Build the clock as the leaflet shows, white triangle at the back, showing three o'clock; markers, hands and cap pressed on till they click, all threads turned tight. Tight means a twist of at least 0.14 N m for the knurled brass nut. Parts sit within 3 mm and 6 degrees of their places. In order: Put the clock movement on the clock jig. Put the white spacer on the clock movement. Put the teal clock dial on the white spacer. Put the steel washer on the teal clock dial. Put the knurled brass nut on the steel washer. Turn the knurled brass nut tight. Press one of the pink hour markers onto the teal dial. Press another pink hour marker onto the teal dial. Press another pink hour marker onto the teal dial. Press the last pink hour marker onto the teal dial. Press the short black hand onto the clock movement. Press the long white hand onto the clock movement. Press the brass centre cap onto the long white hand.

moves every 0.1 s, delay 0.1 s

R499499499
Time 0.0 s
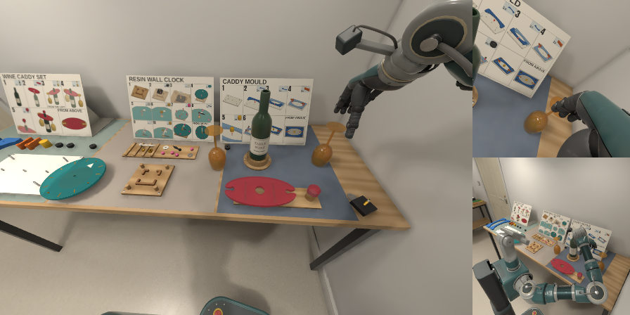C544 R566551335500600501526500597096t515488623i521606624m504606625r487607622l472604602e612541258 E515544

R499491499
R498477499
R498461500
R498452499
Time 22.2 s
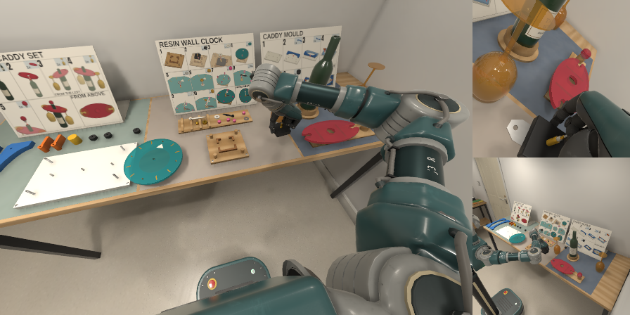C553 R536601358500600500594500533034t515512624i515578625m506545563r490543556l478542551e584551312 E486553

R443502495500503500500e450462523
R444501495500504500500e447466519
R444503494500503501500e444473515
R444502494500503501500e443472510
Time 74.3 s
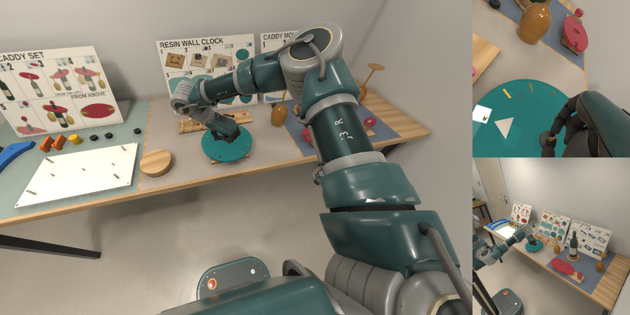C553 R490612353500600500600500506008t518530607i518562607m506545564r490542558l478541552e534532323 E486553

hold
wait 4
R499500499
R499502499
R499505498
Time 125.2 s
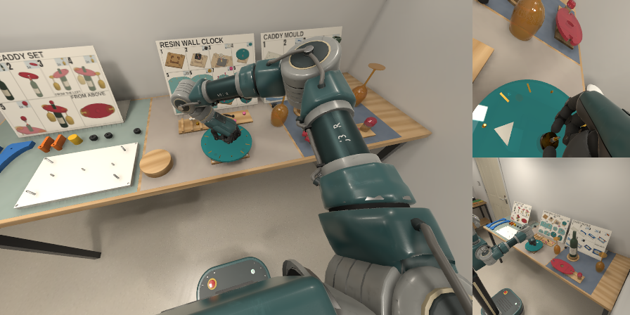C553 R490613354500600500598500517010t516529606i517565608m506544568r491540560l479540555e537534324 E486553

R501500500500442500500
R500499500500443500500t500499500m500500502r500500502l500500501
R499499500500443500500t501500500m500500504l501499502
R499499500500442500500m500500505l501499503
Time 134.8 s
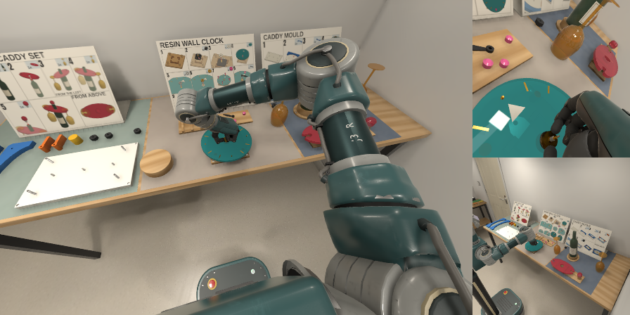C553 R490613354500600500597500523007t516531606i518563608m507544566r490541559l479540553e538537324 E486553

R499500499500558500500t499500500i501500500m500500502r500500502l501500501e477514502
R499500500500527500500t499499500i500501500
R500500500500482500500t500498500i500502500
R501499499500452500500t500497500i500502500
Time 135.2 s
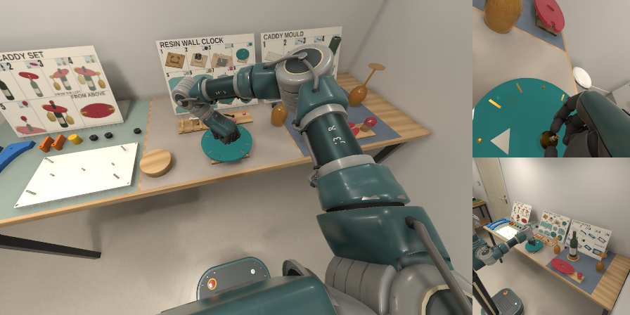C553 R490613354500600500598500481008t515531606i519564608m507544568r490541561l479540554e533540324 E486553

R501499499500443500500t500497501i500502500
R500499500500443499500t500498500m500500501r500500501l500500501
R500499501500443499500t501499500i499501500m500500503r500500502l500500502
R500499501500442500500t502500500m500500504
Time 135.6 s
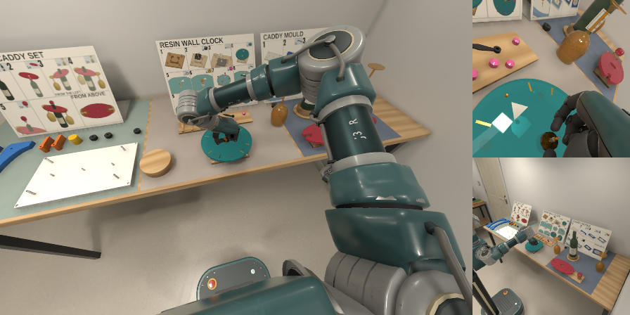C553 R490613354500600500582500558012t515528606i519566608m507544569r490541561l479540555e542533323 E486553

R500500500500442500500t502500500m500500504r500500502l500500502e544490491
R500500500500443500500m500500503r500500502l500500502
R499499501500443500500t501501500i500499500r500500503l500499503
R499500501499443500500t501502499i500497499
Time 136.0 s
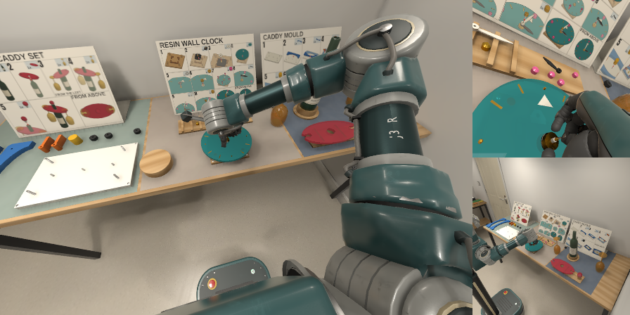C553 R490613354501600500512500599012t517528606i518566608m507544573r490541564l478540558e559529320 E486553

R499500501499444500500t500501500i499499500e541501484
R500499501500459501500t500502499i500497499
R500498501501481502500t500507498i501494498m500500498r500500498l501500498
Rt500501500i500498500m499500500r500499500l501500500
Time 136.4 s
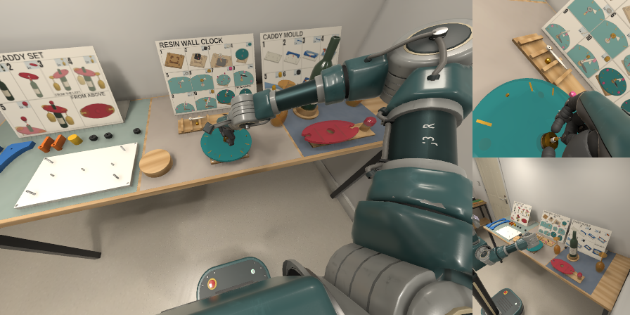C553 R490613355501600500447500585009t518529606i518564607m507543574r490541566l478539559e574529314 E486553

R499500500500500500500t500500501i500502501m500500501r500500501
Rm500500502l500500501
Rt500500501i500500501
R500500499500513500500t500504499i500496499r500500499e498510504
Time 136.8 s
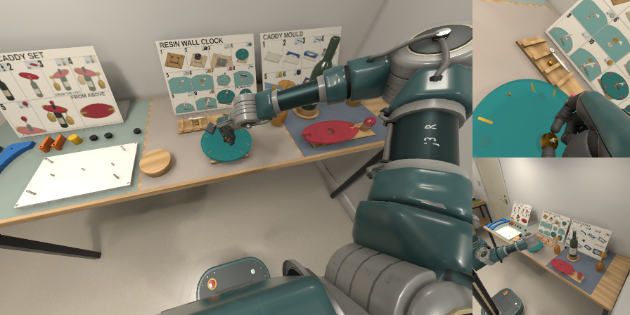C553 R490613355500600500446500584009t517530606i518564608m506543574r490540566l479539559e575529314 E486553

R500500499500532500500t501511495i502489495m500500497r500500497l500501498
R500501498500545500500t501508496i501493496l500500497
R499500498501549500500t501508497i501494497m500500497r500500497
R499500498501550500500m500500497r500500497l500500498
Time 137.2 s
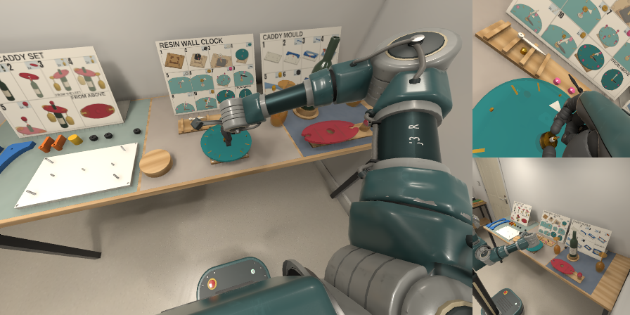C553 R490613355500600499490501599007t517530606i518562607m506543572r490540564l479539557e570532317 E486553

R499499498501550500500i501493497
R498500498500550500500t501504498i501497498m500500499r500500499e457504511
R498500498500550499500t500500499i500499500m500500502r500500502l500500501
R499500498500524499500t500499500i500500499r500500502
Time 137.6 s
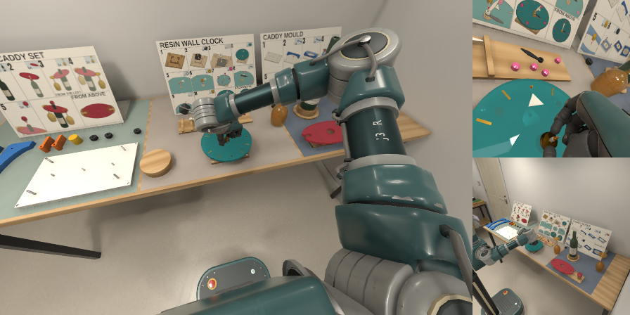C553 R490613354499600500557501582007t516531606i518562608m507544570r490540561l478540556e554533322 E486553

R499500500500483499500t501497500i500501500
R501499500500454500500t501496501i500502500
R501499500500445500500t500498500i500501500
R500500500500443500500t500501500i500499500
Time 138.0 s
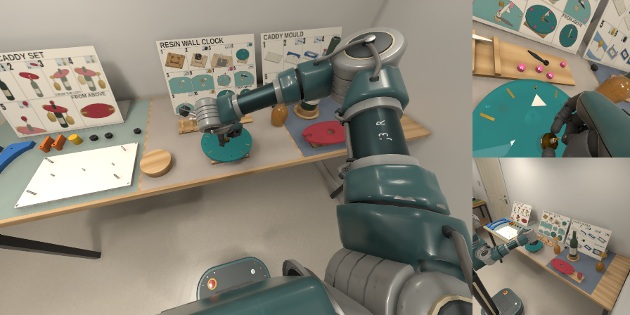C553 R491613354500600499533500594011t517528606i518564608m507544572r490540563l478539557e556533322 E486553

R498500500500443500500i499500500m500500501r500500501l501500501e547499483
R498499500500457500500m500500502r500500502
R499498500501479501500i500501500l500500502
R499499499500494501500l500500501
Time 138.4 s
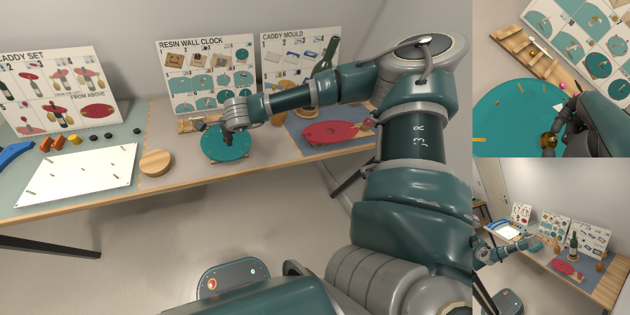C553 R490613355501600500467500594009t517529606i518564608m507543573r490540564l479539558e572532316 E486553

R499500499
R499500499500500500500
Rt501500500m500500501r500500501l500500501
Ri500495500
R499501499
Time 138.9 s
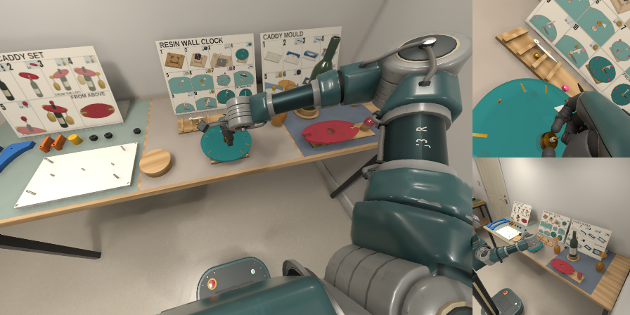C553 R490613355500600500465500594009t517529606i518564608m507543574r490540566l478539559e574532315 E486553

hold
Rt500506498i501496498m500500499r500500499
Rt501515494i502489493m500500497r500500497l501500498
Rt502522489i504482488
Rt503523488i505480487m500500497r500500497l501500497
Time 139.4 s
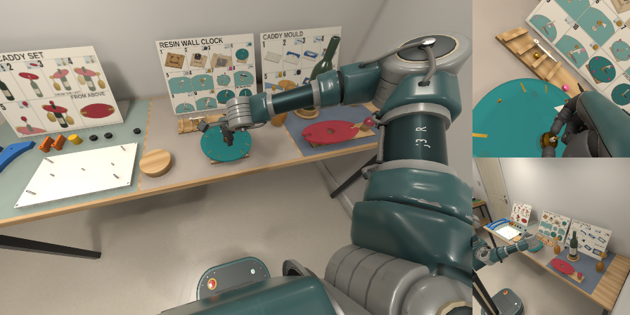C553 R490613355500600500465500594007t517530606i518562608m507543572r490540564l479539559e574532315 E486553

R499500499500505500500t503524487i505479486m500500497r500500497
R500500499500513500500m500500497l501500498
R500500499500518500500m500500497r500500497l500500498
R500500499501520500500m500500497l500500498
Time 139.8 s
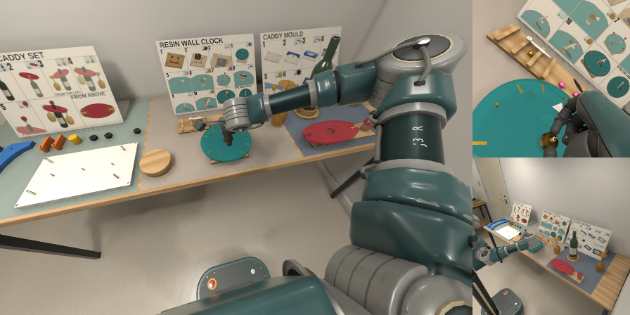C553 R490613355500600500476500597006t515531606i518562608m507543569r491540561l479539556e572532316 E486553

R500500499501520500500m500500497r500500497l500500498
R499500499500520499500
R499500499500520499500m500500497r499501498l500501498
R499500499500520500500
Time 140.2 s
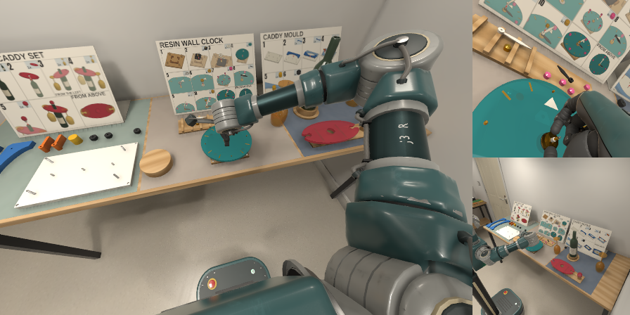C553 R490613355500600500508500600006t515531607i518562608m507543565r490540558l479540553e564533319 E486553

R499500498501520500500
R500500498501520500500t506523486m500501499r500501499l500501499e481499505
R500500498500520500500
R499500499500520500500
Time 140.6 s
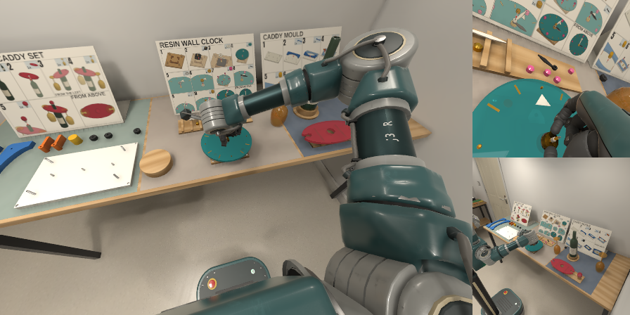C553 R490613354500600500533500595006t515531606i518562608m507544563r490541557l478541552e559533321 E486553

R499500499500520499500m500501500r500501499l500501499
R499500498500520499500
R499500498500519500500
R499500498500519500500
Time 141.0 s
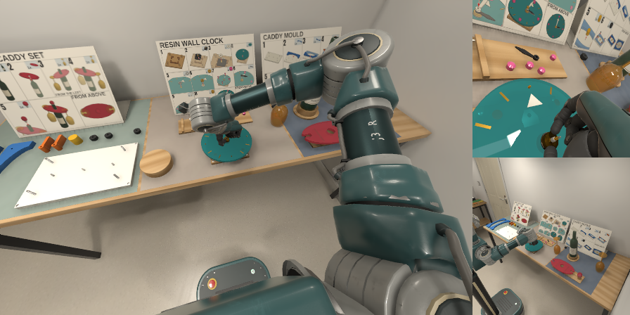C553 R490613354500600499558500581007t515531607i518562608m507545563r490542556l478542551e552534322 E486553

R499500498500515500500
hold
hold
hold
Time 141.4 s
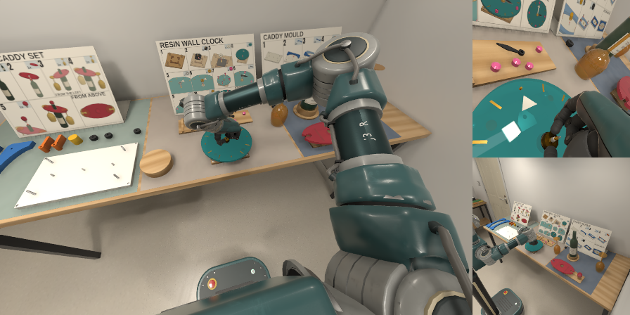C553 R490613354500600499571501571007t515532607i518562608m507545563r490542556l478542551e548535323 E486553

hold
R500500499500502500500
R500500499501509500500t507523486i505479486r500501500
R499500498501515499500
R499500498500518499500
